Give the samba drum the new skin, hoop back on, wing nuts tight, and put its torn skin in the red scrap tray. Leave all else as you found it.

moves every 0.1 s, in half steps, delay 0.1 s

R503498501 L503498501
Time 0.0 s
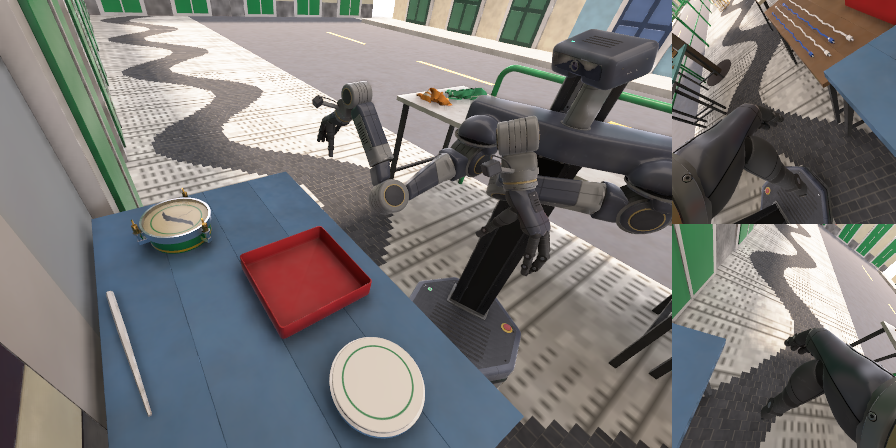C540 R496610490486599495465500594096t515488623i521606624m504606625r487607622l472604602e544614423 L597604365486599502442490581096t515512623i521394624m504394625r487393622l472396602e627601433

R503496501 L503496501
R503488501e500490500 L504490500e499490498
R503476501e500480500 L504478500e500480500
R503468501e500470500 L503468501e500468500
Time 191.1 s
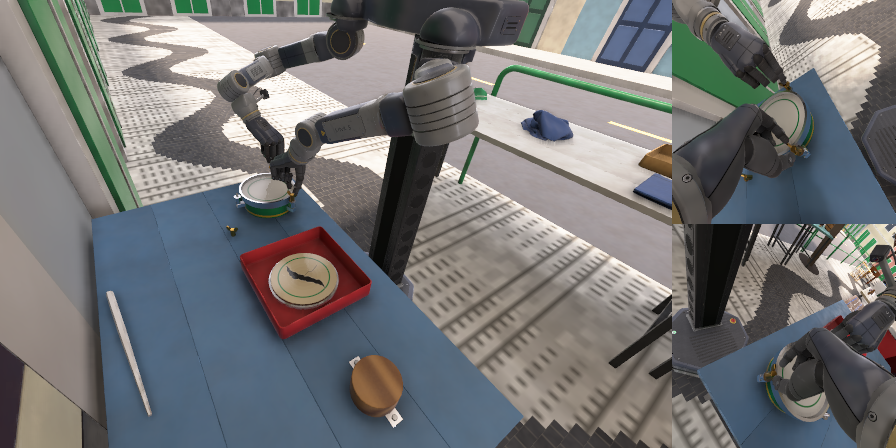C540 R455614465500600500591500458006t515532624i515563625m507544573r490540564l479540558e442561549 L475615429501600500572499431007t515469624i515438625m506456574r490460566l478461559e541530359

R504498498500448500500e480486448 L501500502500448500500
R504500498501446502500 L499498498501446502500
R503500501501436502500 L499500498498436501500
R501500502500416500500e481476418 L500500500498412501500
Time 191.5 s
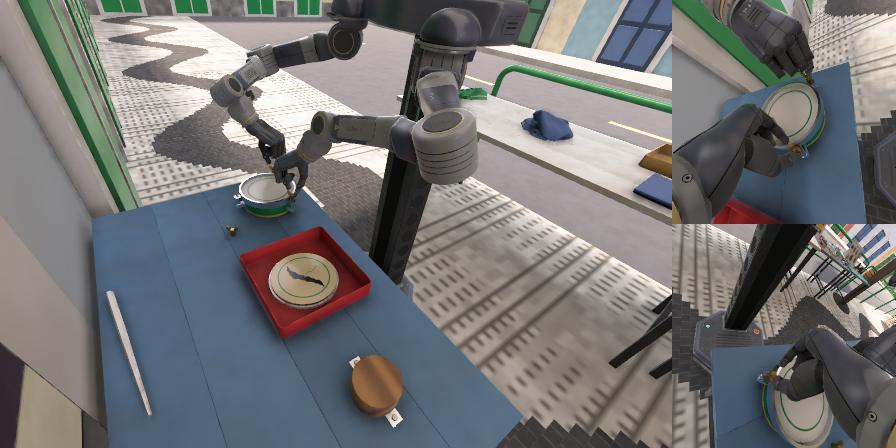C540 R455615465500600500600500498006t515532624i515563625m507544573r490540564l479540558e437558538 L476615429500600501593500464007t515469624i515438625m506456574r490460566l478461559e547545358

R501500502500398500500e482460405 L498498501498396501500
R501500502500392500500e488452404 L498496501498390501500
R500506500500420500500 L503506501498418501500
R501524502500480500500 L504526503497478499500
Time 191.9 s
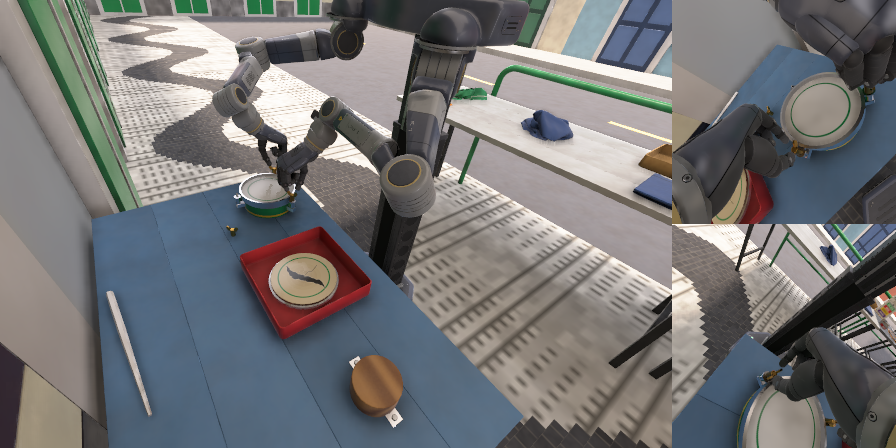C540 R455615465500600500575500566006t515532624i515563625m507544573r490540564l479540558e434551520 L475614429499600501593500537007t515469624i515438625m506456574r490460566l478461559e539570368

R504530503500536500500 L502532504497536499500e526472475
R503518501501578502500 L501518502497578499500e548422442
R501504502501602502500 L503504501499602498500e548386438
R501498502500606500500 L505500502502608499500e523354450
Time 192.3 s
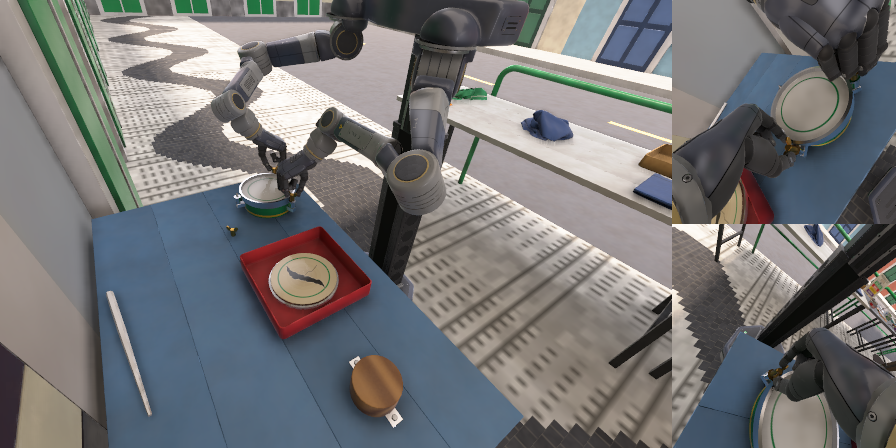C540 R455619465500600501593500537007t514532624i515563625m507544573r490540564l479540558e435554523 L475619429500600499600500505007t515469624i515437626m506456574r490460566l478461559e542566365

R501498502497592499500 L505500502503594501500
R501498502497560499500 L501496502503562501500
R501498502500536500500 L499496503503536501500
R503500501500526500500e507502523 L501498502501526502500t499499500i500502499
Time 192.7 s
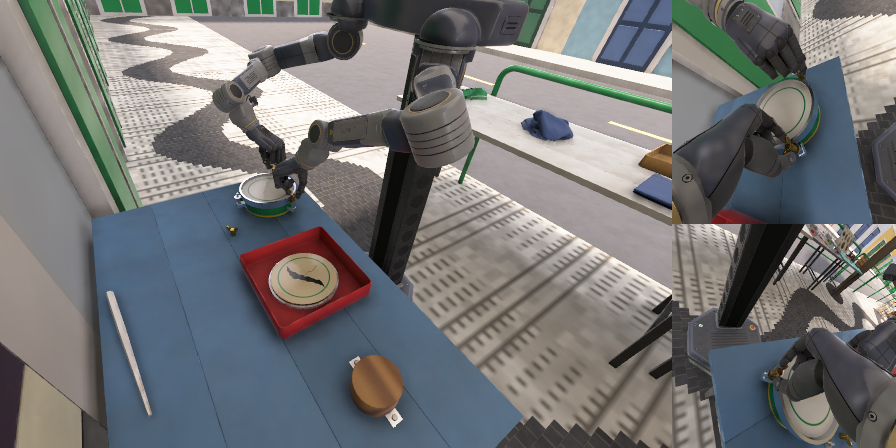C540 R455619465500600500598500480007t514531624i515563625m507544573r490540564l479540558e438560540 L475619429500600500586499449008t515470624i515437626m506456574r490460566l478461559e542538358

R504500500500524500500 L503498501500524500500
R503498501500524500500 L504498500502524499500i500502499
R501498502498524501500 L500498500500524500500t499499501e456430525
R501498502498524501500 L498498501498522501500i500503500e489488505
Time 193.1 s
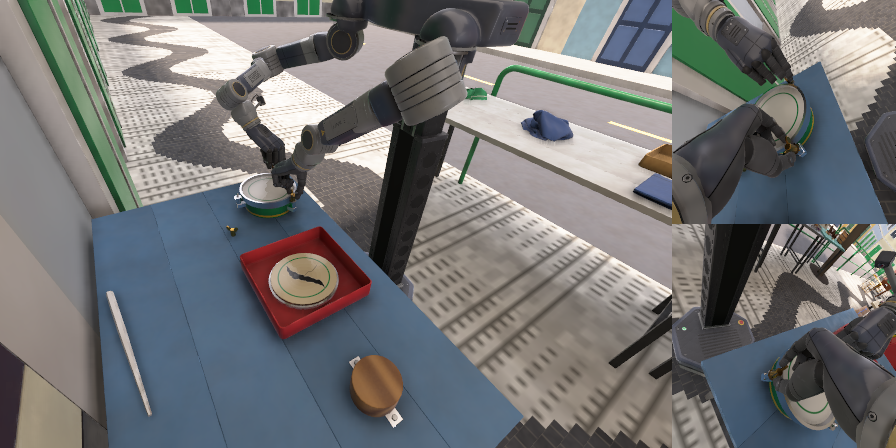C540 R455619465500600500592500462007t514531624i515563625m507544573r490540564l479540558e440560546 L476619429500600500575500434008t515469624i515437625m506456574r490460566l478461559e534523362

R503498501500524500500 L501498502500524500500
R502500499500530500500 L505500502500532500500e534574479
R502500499500546500500 L505500502500548500500e546610476
R503498501500558500500e525504548 L505500502500560500500t499499499e532618489
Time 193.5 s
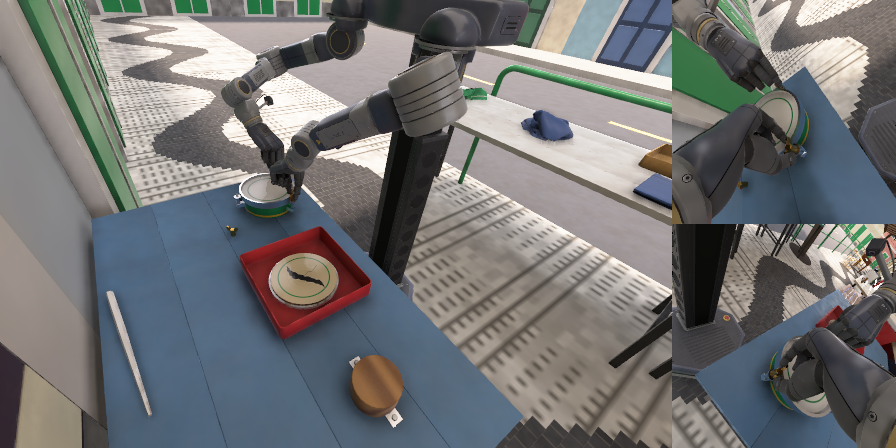C540 R455619465500600500582500442007t514531624i515563625m507544573r490540564l479540558e443562551 L475619429500600499559499419008t515469625i515438626m506456574r490460566l478461559e536527360

R503498501500562500500 L504498503502564499500t499500499
R501500502500574500500 L503500501500576500500
R502500504500588500500e544518552 L503500501500588500500t499499499e439530526
R504500503500592500500e563554541 L503500501500594500500t500498499
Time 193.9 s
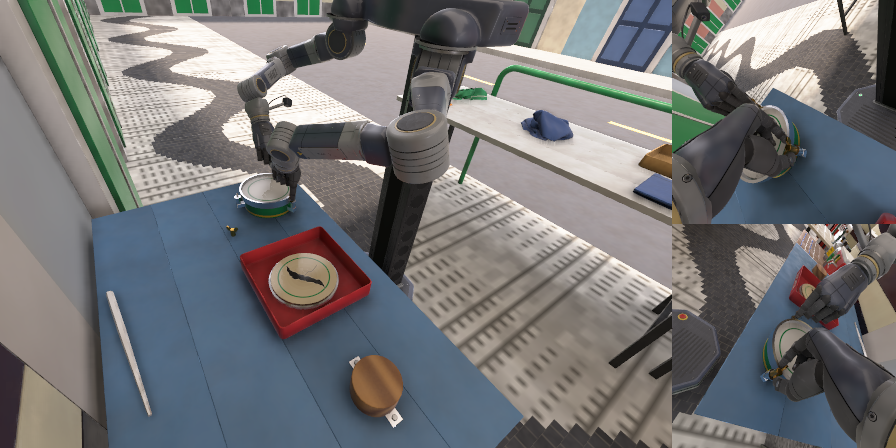C540 R455619465500600500541500409007t514531624i515563625m507544573r490540564l479540558e449563562 L475619429500600500509500400008t515470625i515438626m506456574r490460566l478461559e537546361

R503500501500594500500e568574523 L503500501500596500500
R503500501500596500500 L503498501498596501500
R502500499501598502500 L504498500498598501500i500501499e416490551
R502498499503600501500 L504500500500600500500e418482556
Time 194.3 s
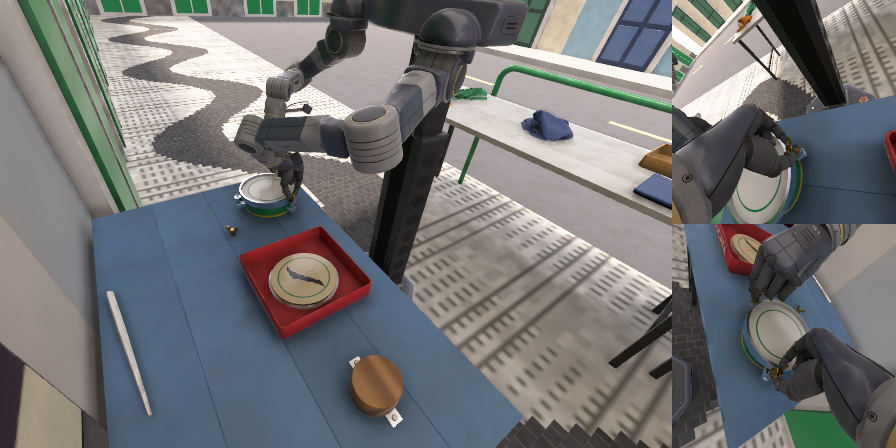C540 R455619465500600500471500404007t514531624i515563625m507544573r490540564l479540558e464576568 L475619429500600500441500419007t515469624i515438626m506456574r490460566l478461559e520548369

R500498500500606500500e566602420 L504500498500604500500e419474562
R500496500501596502500 L502494499500594500500
R503480501503542501500 L502478499498540501500
R504470503503482501500 L502468499498480501500e511480486
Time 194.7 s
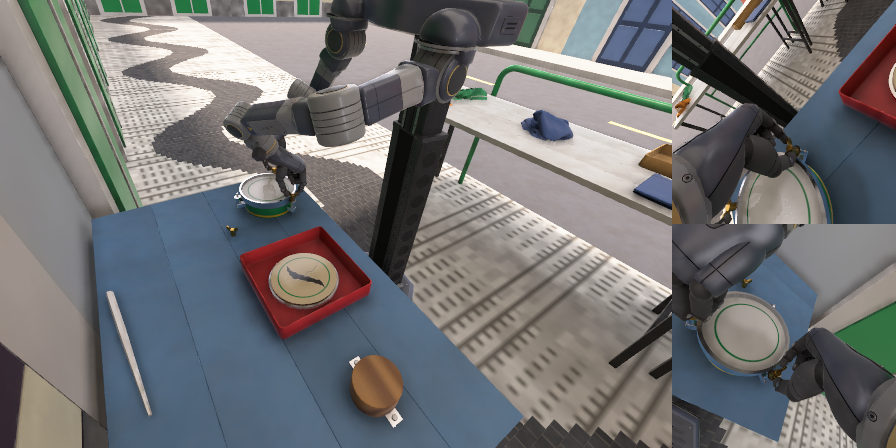C540 R455618465500600499417499444008t513530624i515563625m507544573r490540564l479540558e477597554 L475618429500600500403500475007t516469624i515438625m506456574r490460566l478461559e504544381

R504480503503432501500 L504478498500432500500t498498500e539500462
R505496502503402501500e453424573 L503494501500404500500t500500501i500499500
R504502503502394499500 L503500501500394500500i500499501
R501502502501396497500 L502498499500396500500t501501500e590514442
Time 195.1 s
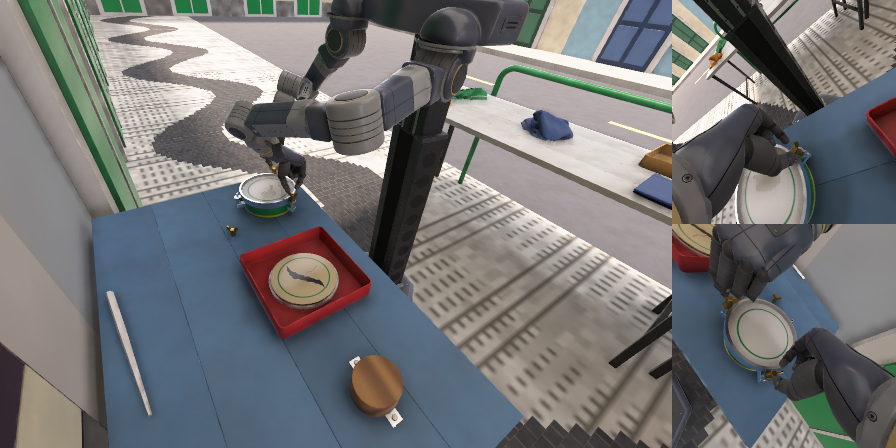C540 R456615465500600501458500409006t515532624i515563625m507544573r490540564l479540558e471588562 L475615429500600500430500428006t514468624i516439625m506456574r490460566l478461559e512543373

R500498500499396498500e434422511 L502498499501396502500
R500498500497396499500 L504500498500396500500
R500498500497396499500 L504498498500396500500e584486467
R502498499500398500500 L503498501501398502500e570462474
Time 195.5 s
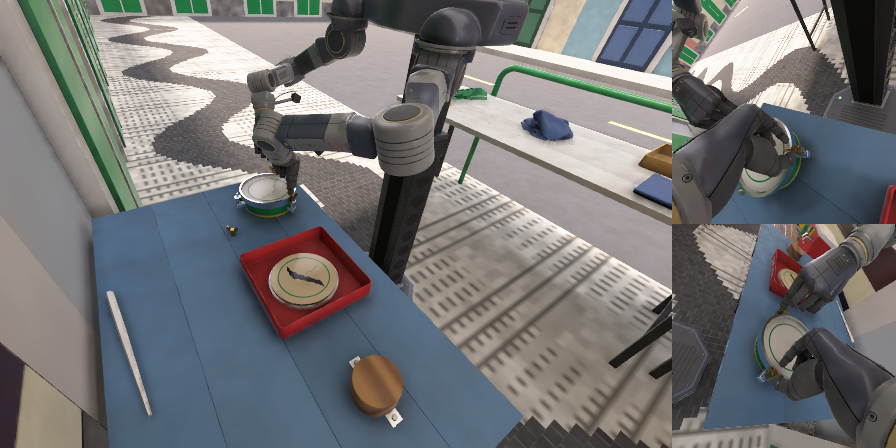C540 R455615465500600501534501406006t515532624i515563625m507544573r490540564l479540558e457572565 L475615429501600499502499400007t515469624i516438626m506456574r490460566l478461559e531545362

R502498499498416501500 L501498502501418502500
R502498499497440499500 L503500501501442502500
R501498502499454498500 L501500502500452500500e496450502
R501500502500456500500 L501498502500456500500
